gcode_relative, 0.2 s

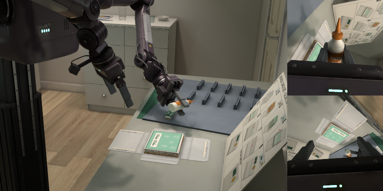R 374 25 204, 18 35 -92, -89 45 0, 110. L 446 290 93, 84 -36 -39, 40 -6 91, 31. Base. Camera 1025 -784 600, -54 77 -36, 82 58 2

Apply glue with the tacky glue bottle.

T2 G91 G1 X9.6 Y26.5 Z-4.1 A14.6 B-7.7 C-5.2 S28.3
